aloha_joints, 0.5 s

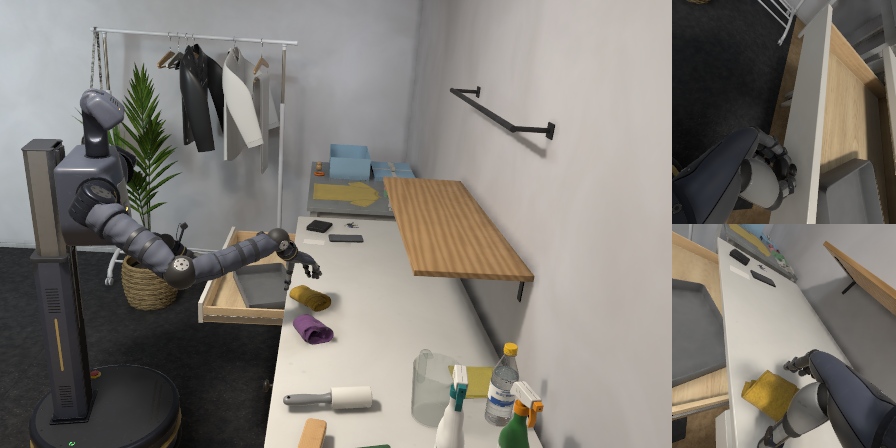R joints 59 32 -51 71 66 -59 -14, 689 -201 191, 6 6 -100, 78 62 8, 96, tips 15 -12 123, 20 101 126, 4 106 125, -12 107 121, -28 104 102. L joints -33 14 -1 117 -11 -37 151, 401 263 30, 89 -36 -29, -7 -72 69, 16, tips 15 -32 123, 21 -63 124, 3 -64 125, -13 -62 122, -27 -63 110. Torso joints 651. Base. Camera 442 -1902 1042, 19 92 -35, 98 -18 6
[-0.579, 0.236, -0.020, 2.044, -0.200, -0.642, 2.631, 0.17, 0.015, -0.032, 0.123, 0.021, -0.063, 0.124, 0.003, -0.064, 0.125, -0.013, -0.062, 0.122, -0.027, -0.063, 0.110, 1.029, 0.563, -0.884, 1.238, 1.159, -1.038, -0.239, 1.00, 0.015, -0.012, 0.123, 0.020, 0.101, 0.126, 0.004, 0.106, 0.125, -0.012, 0.107, 0.121, -0.028, 0.104, 0.102, 0.651, 0.000, 0.000, 0.000]

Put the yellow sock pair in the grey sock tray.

[-0.583, 0.246, -0.016, 2.039, -0.193, -0.637, 2.631, 0.01, 0.019, -0.063, 0.108, 0.020, -0.045, 0.118, 0.004, -0.052, 0.119, -0.013, -0.062, 0.122, -0.027, -0.063, 0.110, 1.097, 0.431, -0.915, 0.985, 1.154, -1.037, -0.334, 1.00, 0.015, -0.013, 0.123, 0.021, 0.105, 0.124, 0.004, 0.106, 0.125, -0.012, 0.107, 0.121, -0.028, 0.105, 0.102, 0.651, 0.000, 0.000, 0.000]
